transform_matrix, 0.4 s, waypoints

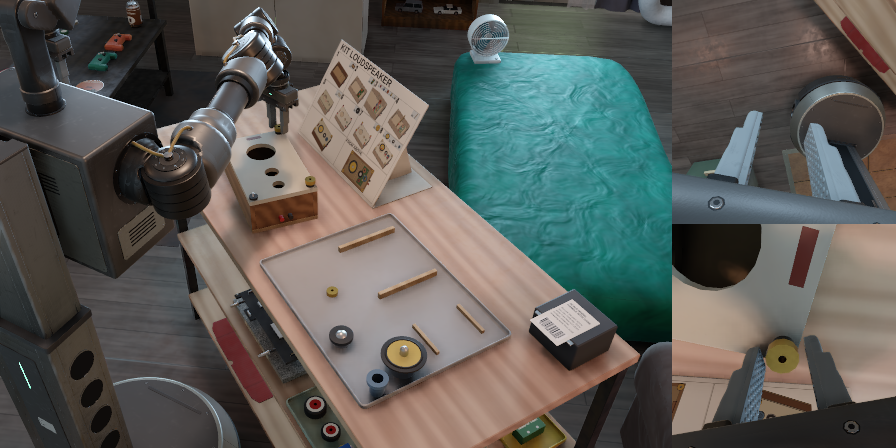R 665 -80 918, 0 0 -100, 24 97 0, 34. L 402 400 1052, 0 0 -100, -3 -100 0, 36. Base. Camera -653 -958 1892, 68 36 -64, 48 -88 1
right matrix: -0.971 0.240 -0.001 0.665 0.240 0.971 0.001 -0.080 0.001 0.001 -1.000 0.918; gripper: 0.034
left matrix: 1.000 -0.030 -0.002 0.402 -0.030 -1.000 0.001 0.400 -0.002 -0.001 -1.000 1.052; gripper: 0.036
base: 0.000 0.000 0.000

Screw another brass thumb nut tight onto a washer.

right matrix: -0.777 -0.630 0.001 0.664 -0.630 0.777 0.003 -0.081 -0.003 0.002 -1.000 0.918
